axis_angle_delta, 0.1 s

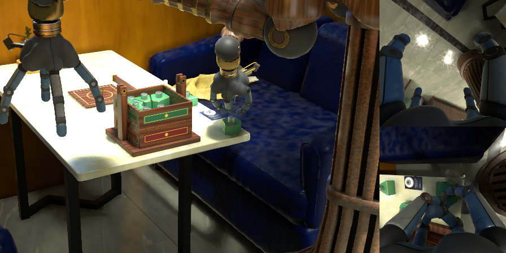R 446 -217 80, 11 -41 -91, -25 87 -42, 0, tips 0 13 158, 25 0 179, 0 -25 113, -25 0 179. L 489 644 358, 0 0 -100, 77 -64 0, 195, tips 0 110 179, 110 0 179, 0 -110 179, -110 0 179. Base. Camera -433 1657 895, 45 -80 -39, -87 -49 2

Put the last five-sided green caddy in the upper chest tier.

right position: 0.0 -0.1 -1.6; rotation: -0.65 -0.76 0.00 0.5; gripper: 0.0; thumb: 0.0 0.0 0.0; index: 0.0 0.0 0.0; middle: 0.0 -0.1 0.0; ring: -0.1 0.0 0.0
left position: 0.0 0.0 0.0
base: 0.0 0.0 0.0
